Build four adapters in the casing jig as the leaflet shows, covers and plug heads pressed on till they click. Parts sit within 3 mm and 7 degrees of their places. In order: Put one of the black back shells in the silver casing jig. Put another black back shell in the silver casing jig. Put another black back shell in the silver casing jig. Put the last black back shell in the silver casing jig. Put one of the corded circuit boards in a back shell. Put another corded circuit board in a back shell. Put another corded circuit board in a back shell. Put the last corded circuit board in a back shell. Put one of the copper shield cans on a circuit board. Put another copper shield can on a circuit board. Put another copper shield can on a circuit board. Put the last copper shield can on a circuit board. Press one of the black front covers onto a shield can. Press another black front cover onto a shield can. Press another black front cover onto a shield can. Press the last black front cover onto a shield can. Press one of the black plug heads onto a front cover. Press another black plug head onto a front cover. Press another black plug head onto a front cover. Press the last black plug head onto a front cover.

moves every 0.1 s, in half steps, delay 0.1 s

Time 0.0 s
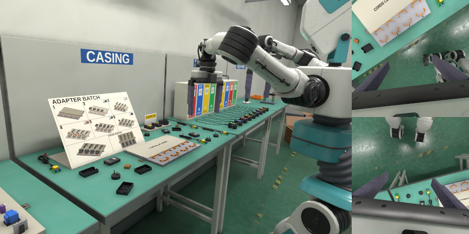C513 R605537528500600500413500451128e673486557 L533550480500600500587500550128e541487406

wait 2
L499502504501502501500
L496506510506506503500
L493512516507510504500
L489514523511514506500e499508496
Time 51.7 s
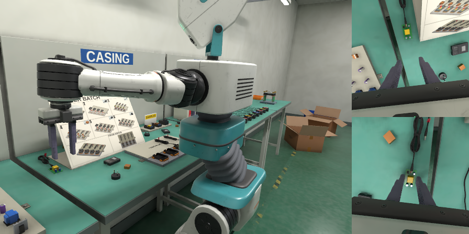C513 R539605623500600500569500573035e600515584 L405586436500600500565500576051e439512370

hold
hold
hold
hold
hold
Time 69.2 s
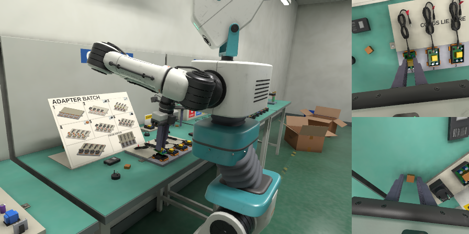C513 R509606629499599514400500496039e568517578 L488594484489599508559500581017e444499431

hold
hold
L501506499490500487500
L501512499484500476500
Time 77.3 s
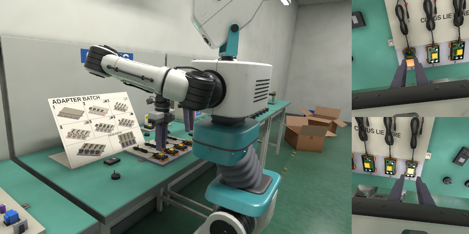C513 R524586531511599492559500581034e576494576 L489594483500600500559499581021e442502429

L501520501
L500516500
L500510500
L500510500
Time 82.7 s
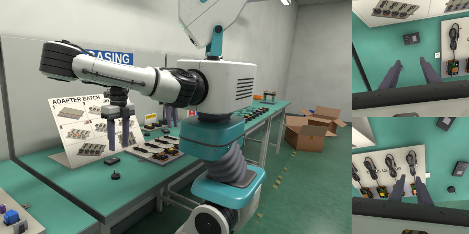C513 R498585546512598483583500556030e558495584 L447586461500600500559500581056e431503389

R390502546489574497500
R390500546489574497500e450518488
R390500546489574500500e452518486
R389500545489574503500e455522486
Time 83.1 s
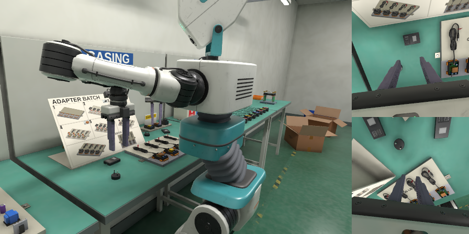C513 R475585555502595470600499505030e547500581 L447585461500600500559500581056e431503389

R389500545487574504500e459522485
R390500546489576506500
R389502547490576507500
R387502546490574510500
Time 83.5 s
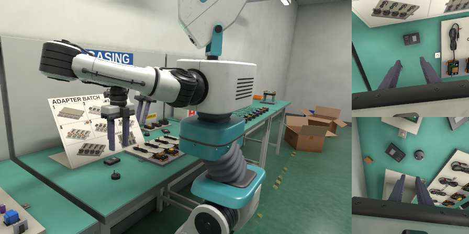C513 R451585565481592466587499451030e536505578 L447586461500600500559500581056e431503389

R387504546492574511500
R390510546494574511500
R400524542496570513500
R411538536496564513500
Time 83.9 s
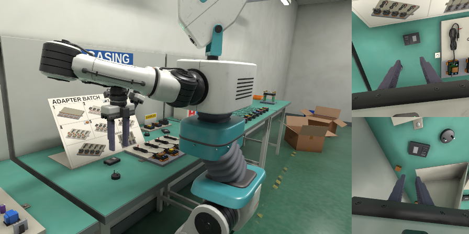C513 R427587575459588476548499413030e527510572 L447586461500600500559500581056e431503389

R437538527499546510500
R461528517500528506500
R480514509501514504500
hold
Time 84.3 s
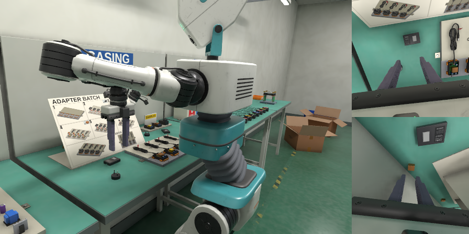C513 R415594580449585489520499402030e519517566 L448585461500600500559500581056e431503389

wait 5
L497502500
hold
L499502501
hold
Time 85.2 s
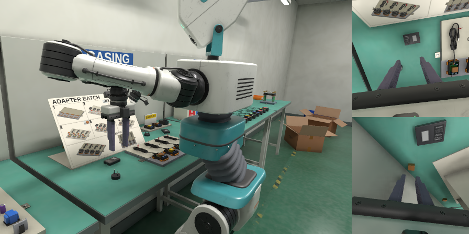C513 R415594580448585490519500402030e520516566 L448586461500600500559500581056e431503389

hold
R492512503497488514500
R490518501495478528500
R489530500495482523500
R489542500
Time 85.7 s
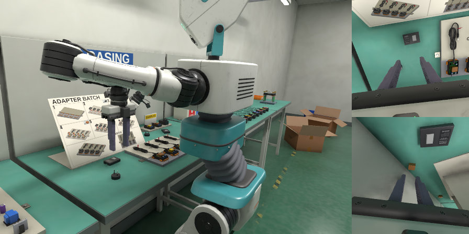C513 R416594580439577482528500404029e524520570 L448585461500600500559500581056e431503389

R489556500501498499500
R489564500
R487558499
R487554499
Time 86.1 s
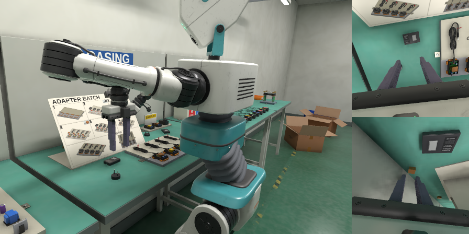C513 R416598580437575482529501404028e525525571 L448585461500600500559500581056e431503389

R487546499
hold
hold
hold
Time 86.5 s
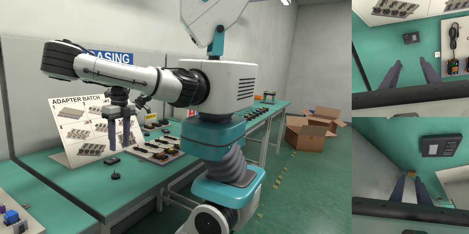C513 R416601580437575482529501404028e525527571 L448585461500600500559500581056e431503389

hold
hold
L493504504
L490506507
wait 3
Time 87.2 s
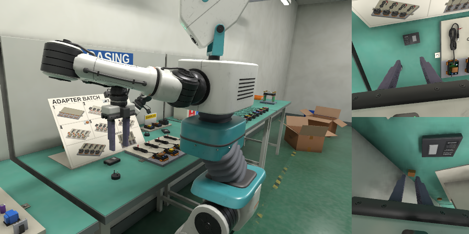C513 R416601580437575482529501404028e525527571 L448586461500600500559500581056e431503390

R493522499
R499512499
R499508499499500496500
hold
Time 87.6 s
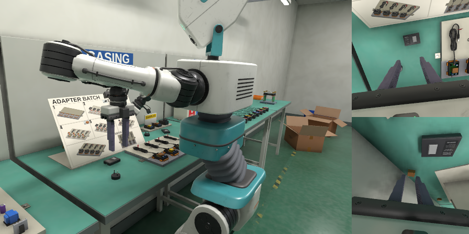C513 R416601580438576482529501404029e526526571 L447586461500600500559500581056e431503390

R496516499
R496522499 L497502500
R496528499
R494524497
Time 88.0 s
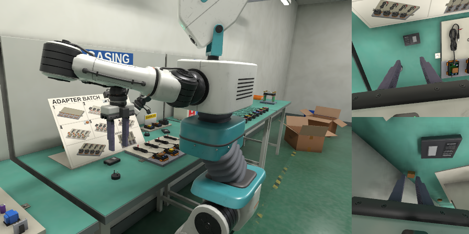C513 R416602580438576482528500404029e525526571 L447586461500600500559500581056e431503389

hold
R494516497
hold
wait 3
L500502500
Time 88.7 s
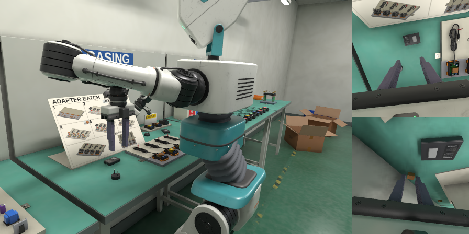C513 R416603580437576482528501404030e525527570 L447586461500600500559500581056e431503389

L501500499
hold
hold
hold
R499510496
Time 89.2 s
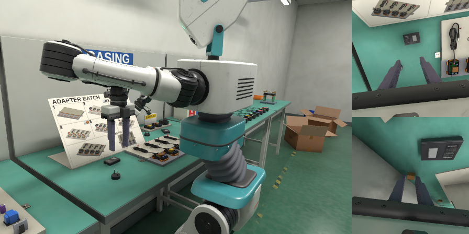C513 R416603580437576482528501404029e525527570 L448586461500600500559500581056e431503389

R501506496
L499502501
R500502497
hold
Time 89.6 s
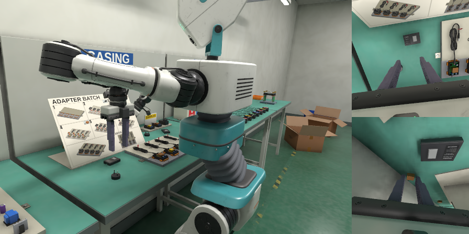C513 R416604580438576482528500404030e525527571 L447586461500600500559500581056e431503389

hold
hold
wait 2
R501500499
L503500500
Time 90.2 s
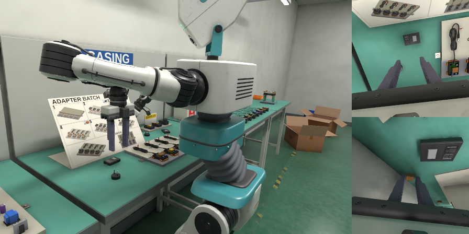C513 R416605579438576482529500404030e525527570 L447586461500600500559500581056e431503389

hold
R500500500
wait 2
R500500500500500500487 L500500500500500500481
hold
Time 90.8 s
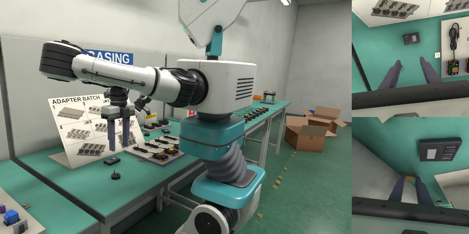C513 R416604579438577482529500404030e525527571 L448586461500600500559500581056e431503389

hold
hold
hold
hold
R501490499 L493490496499494499500
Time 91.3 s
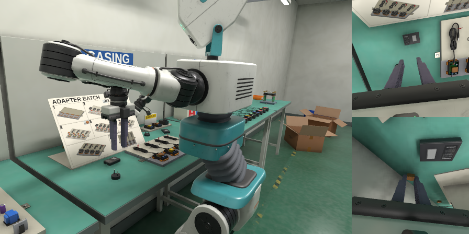C513 R416604579438577482529500404021e525527571 L448586461500600500559500581037e431503389

R501470499 L480470489497484494500
R511452494500492500500 L457462481494468489500
R530442481500480500500 L430466471491448480500
R555452467500464500500 L409478467490432473500
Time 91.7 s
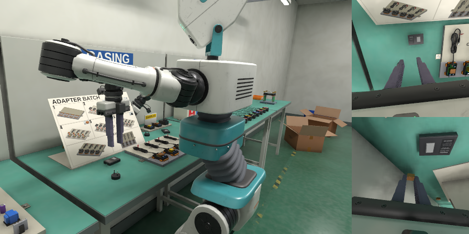C513 R417599579439576480531500405021e527523573 L443581459505600498548500588037e432503386

R582476451499446499500 L395490467493424470500
R601494443499436499500 L385500471497422469500e501512493
R613500440499432499500 L381502478501422470500
R618502440499430499500 L381500490505422472500
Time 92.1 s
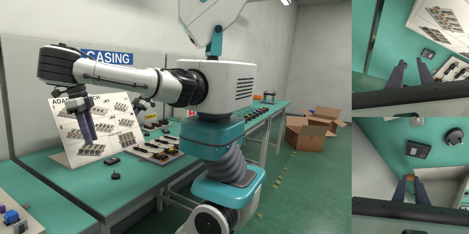C513 R433592569449577461562501421021e538520580 L421578452528596502495499600037e433506382

R620502441499428499500e531502514 L381502498511420472500
R620502441499430499500e526496511 L380502508515420473500
R618500440499430499500e520492508 L381502518520420477500
R618502437499430499500 L383508528521420481500
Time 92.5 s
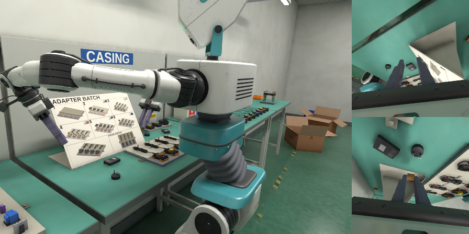C513 R458592557475577441592501462021e546519584 L395577451540586530439500580037e430510388

R617502435499430499500 L383516536524420484500
R613500431499430499500 L390530543528422488500
R610500428499430499500 L400550547530426493500
R605502421500430497500 L420556539524438496500
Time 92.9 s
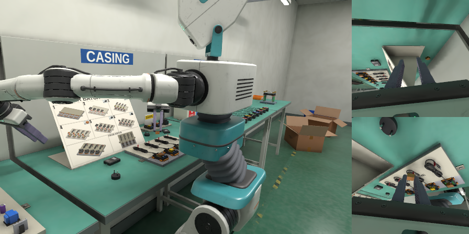C513 R483592543507577436599501512021e550518585 L371581458522573565405500532037e427520395

R603502416500430497500 L446544529516456498500
R593500414500432500500 L470526519510474501500
R580500416500436500500e452492481 L489512511
R559500429499448499500e449490478
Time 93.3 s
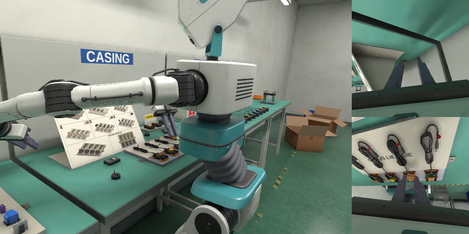C513 R505592525538577449580500560021e547517584 L358589464500563578400501499037e429527393

R538500450499466499500e460496483 Le500494500
R520500472499482499500 L500500500
hold
R501500499
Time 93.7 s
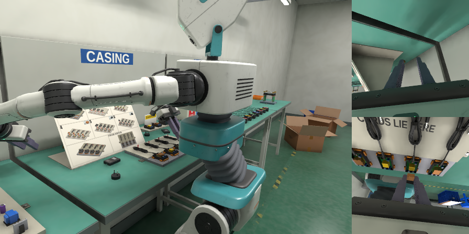C513 R514592514551577462560500580021e538516580 L358590464498563578400500498037e429527393

R500500500499500501500
R500500500
R500500500500500500500
B502500500
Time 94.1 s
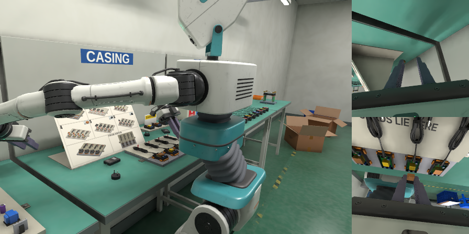C513 R515592513551577462559501581021e538516580 L358590464498563578400500498037e429527393

B507500500
B510500500
B507500500
hold
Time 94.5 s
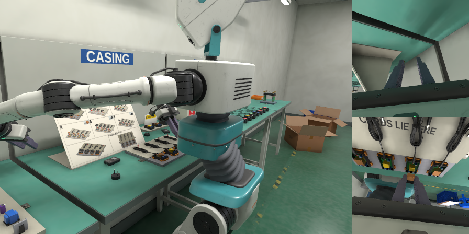C513 R513592515552577462559500581021e536516581 L356590466498563578400500498037e427527394

hold
hold
hold
hold
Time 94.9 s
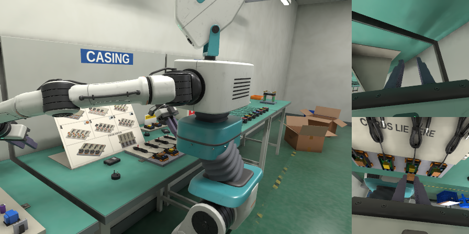C513 R512592515552577462559500581021e536516582 L356590466498563578400500498037e426527395

hold
R499512501 L503502506
R497524503 L504504513
R500522503 L509508525501502501500
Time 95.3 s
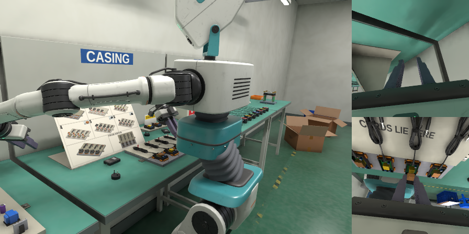C513 R512594515552577462559500581021e535516582 L356590467498563578400500498037e426527394

R500512500 L513512538503502500500
R500510500 L516516549503502500500
R500510500 L519518558503502500500
R500514500 L519520564503502500500
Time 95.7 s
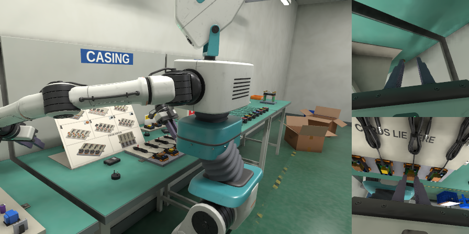C513 R512597516552577462559500581021e535518581 L359593476499561579400500499037e426528396

R500514500 L519520561503502500500
R500510500 L520518562503502500500
L520518562503502500500
L520520562504504501500
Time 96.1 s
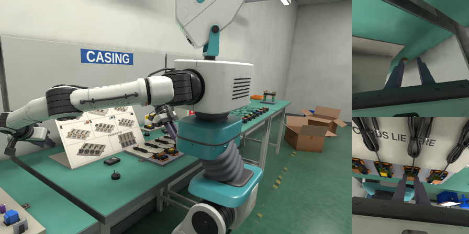C513 R512599516552577462559500581021e535520581 L363597489501560580400500501037e425531402

L517520562
L519520561504502499500
L519518561504502499500
L516516552503502500500
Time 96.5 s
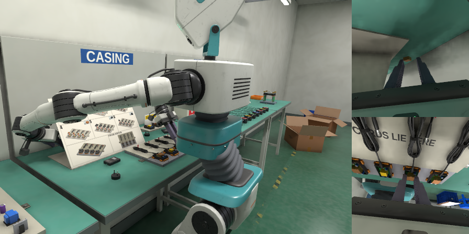C513 R512599516552577462559500581021e535520581 L367602503503557582400500503037e425535410

L514514542
L509510528501500501500
L504506518
hold
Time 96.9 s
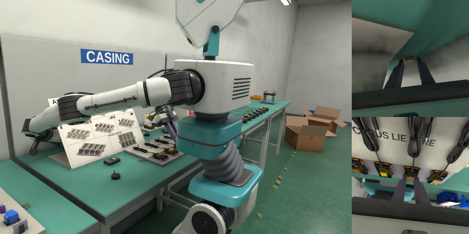C513 R512599516552577462559500581021e535520581 L370604511503556583400500504037e425538416

hold
L500500500
hold
R500504500500500500535 L500500500501500499496
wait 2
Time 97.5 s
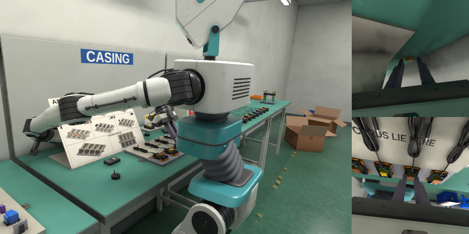C513 R512599516552576462559500581021e534520581 L370604512503556583400500504037e425538417

hold
L500500500499502501496
hold
L500500500500500500496
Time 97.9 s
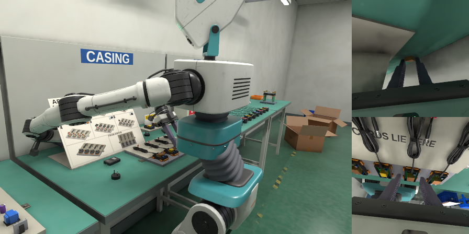C513 R512600516552577462559500581056e534520581 L370604512504556583400500505029e426539417

hold
L499500499500500500496
L500500500500500500500
L500500500500500500496
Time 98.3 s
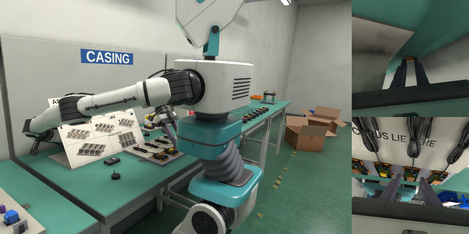C513 R512600516552577462559500581056e534520581 L370604512504556583400500505022e426539417

hold
R500496500 L499500499
R500482500 L497494492
R497470503501496501500 L494488483e496486487
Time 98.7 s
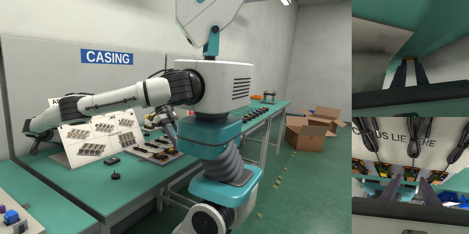C513 R512599516552577462559500581056e535520581 L370604511504556583400500505021e426539417

R487470513503484503500 L490484468e496482479
R475478526504468507500 L486480455
R459490541506450511500 L481480439
R448498556507436516500 L480476427
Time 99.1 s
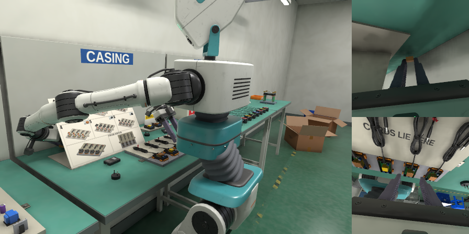C513 R509593518554579470549500587056e531516579 L368601505504556583400500505021e425535412

R444500565504428518500 L475474414
R443500570502426518500 L475472403
R444500574500424520500 L482472393
R444500574497424520500e499476496 L495476388500498500500
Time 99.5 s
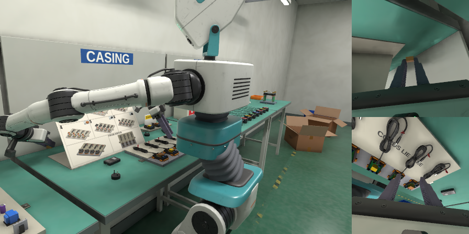C513 R498593532551586500499501600056e522513573 L363596487504556583400500505021e425533402

R445500573494424520500 L523482391500496500500
R444500574492424517500 L552488399501496499500
R443500573489424517500 L573492409501494499500
R441500571487426516500 L587498420499494499500
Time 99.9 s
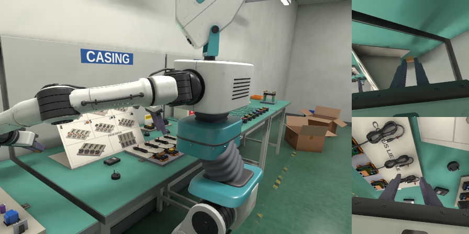C513 R485593548532592520445501583056e524509573 L367591463501556583400499502021e432528381

R440500567485424513500 L597500430499496499500
R435500566485424510500 L600502438501496499500
R431502561483424509500 L601506451501496499500
R428502556482424504500 L602510468
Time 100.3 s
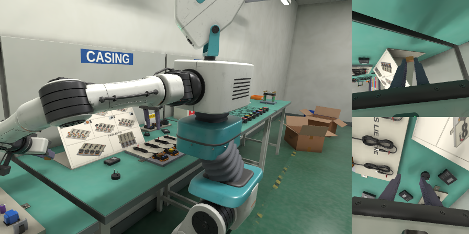C513 R472593563510597522409501541056e531509579 L387591447497556583400499496021e449522358

R425500553480424503500e500508500 L593516491500498497500e555484461
R423500544482424502500e473516485 L584522509e538492473
R424500537484428499500 L565526522500500500500
R431502527484436496500 L553534524
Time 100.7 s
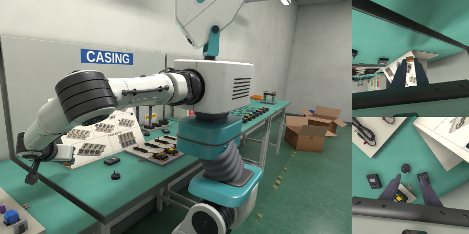C513 R456593575499600509401500486056e530513578 L407594444495556583400500494021e461518349

R449500517489452497500 L536534521
R469500506494470497500 L523534514
R487500502499486499500 L511528508
L503522503
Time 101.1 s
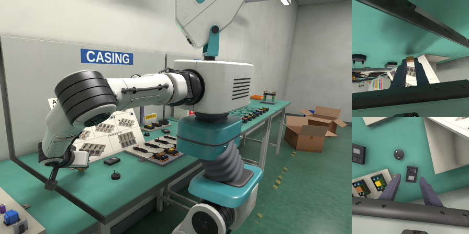C513 R445593579500600500413500451056e519517570 L416602448495556583400500494021e460518349

hold
R500500500
L500502500
hold
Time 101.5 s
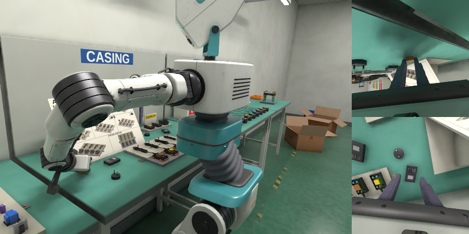C513 R444593579500600500413500450056e518518569 L416604449495556583400500494021e459519350

hold
L500502500500500500518
hold
hold
hold
